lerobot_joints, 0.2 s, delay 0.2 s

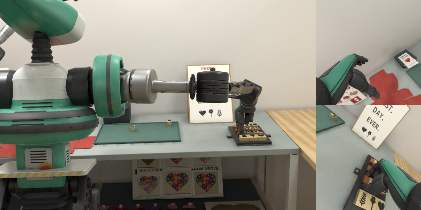R joints 99 107 -100 81 115 -46 -36, 388 -662 29, 0 2 -100, 100 -2 0, 15, tips 15 26 125, 16 66 126, 7 45 63, -10 43 56, -22 42 50. L joints 116 15 -55 73 59 -108 46, 587 51 401, 0 0 -100, -100 0 0, 96, tips 15 12 123, 21 -106 124, 4 -106 125, -13 -107 122, -28 -104 102. Torso joints 184. Base. Camera -1196 -367 551, 97 2 -25, 1 -100 -4
{"right_j1.pos": 98.9, "right_j2.pos": 106.9, "right_j3.pos": -100.3, "right_j4.pos": 80.7, "right_j5.pos": 115.3, "right_j6.pos": -45.8, "right_j7.pos": -36.3, "right_grip.pos": 15, "right_thumb_x.pos": 15.2, "right_thumb_y.pos": 25.5, "right_thumb_z.pos": 124.8, "right_index_x.pos": 15.7, "right_index_y.pos": 65.5, "right_index_z.pos": 125.7, "right_middle_x.pos": 6.5, "right_middle_y.pos": 45.2, "right_middle_z.pos": 63.0, "right_ring_x.pos": -10.2, "right_ring_y.pos": 43.0, "right_ring_z.pos": 55.8, "right_little_x.pos": -22.0, "right_little_y.pos": 42.0, "right_little_z.pos": 50.5, "left_j1.pos": 115.5, "left_j2.pos": 15.4, "left_j3.pos": -55.3, "left_j4.pos": 72.9, "left_j5.pos": 59.1, "left_j6.pos": -107.7, "left_j7.pos": 45.8, "left_grip.pos": 100, "left_thumb_x.pos": 15.1, "left_thumb_y.pos": 12.0, "left_thumb_z.pos": 123.1, "left_index_x.pos": 21.1, "left_index_y.pos": -105.7, "left_index_z.pos": 124.2, "left_middle_x.pos": 4.0, "left_middle_y.pos": -106.2, "left_middle_z.pos": 125.3, "left_ring_x.pos": -12.5, "left_ring_y.pos": -106.9, "left_ring_z.pos": 121.6, "left_little_x.pos": -28.1, "left_little_y.pos": -104.4, "left_little_z.pos": 102.2, "t1.pos": 184.5, "forward.pos": 0.0, "left.pos": 0.0, "turn_left.pos": 0.0}

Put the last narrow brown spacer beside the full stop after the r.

{"right_j1.pos": 98.9, "right_j2.pos": 106.8, "right_j3.pos": -99.4, "right_j4.pos": 80.7, "right_j5.pos": 114.8, "right_j6.pos": -46.6, "right_j7.pos": -35.8, "right_grip.pos": 22, "right_thumb_x.pos": 15.2, "right_thumb_y.pos": 21.2, "right_thumb_z.pos": 124.8, "right_index_x.pos": 15.3, "right_index_y.pos": 70.9, "right_index_z.pos": 125.7, "right_middle_x.pos": 6.5, "right_middle_y.pos": 45.0, "right_middle_z.pos": 69.5, "right_ring_x.pos": -10.2, "right_ring_y.pos": 41.3, "right_ring_z.pos": 61.8, "right_little_x.pos": -21.5, "right_little_y.pos": 40.3, "right_little_z.pos": 54.9, "left_j1.pos": 115.5, "left_j2.pos": 15.4, "left_j3.pos": -55.3, "left_j4.pos": 72.9, "left_j5.pos": 59.1, "left_j6.pos": -107.7, "left_j7.pos": 45.8, "left_grip.pos": 100, "left_thumb_x.pos": 15.1, "left_thumb_y.pos": 12.0, "left_thumb_z.pos": 123.1, "left_index_x.pos": 21.1, "left_index_y.pos": -105.7, "left_index_z.pos": 124.2, "left_middle_x.pos": 4.0, "left_middle_y.pos": -106.2, "left_middle_z.pos": 125.3, "left_ring_x.pos": -12.5, "left_ring_y.pos": -106.9, "left_ring_z.pos": 121.6, "left_little_x.pos": -28.1, "left_little_y.pos": -104.4, "left_little_z.pos": 102.2, "t1.pos": 184.5, "forward.pos": 0.0, "left.pos": 0.0, "turn_left.pos": 0.0}
